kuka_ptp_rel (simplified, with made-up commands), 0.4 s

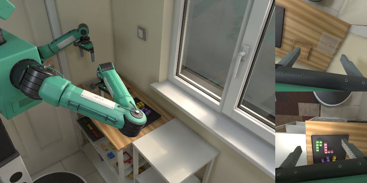R joints 49 55 -61 128 -112 98 -115, 439 -231 294, 0 -1 -100, 0 100 -1, 110. L joints 50 23 -36 88 47 -116 36, 657 219 324, 0 -1 -100, 0 100 -1, 110. Torso joints 851. Base. Camera -231 -1018 1129, 61 52 -60, 65 -76 0

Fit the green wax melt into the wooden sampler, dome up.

R: PTP_REL {A1 -0.42, A2 0.92, A3 0.26, A4 -1.56, A5 0.35, A6 -1.39, A7 -2.18}
L: PTP_REL {A1 0.93, A2 -1.35, A3 -0.98, A4 -2.08, A5 -0.70, A6 0.32, A7 -0.04}
SET_base({forward 25.8, left -41.3, turn_left -8.26})
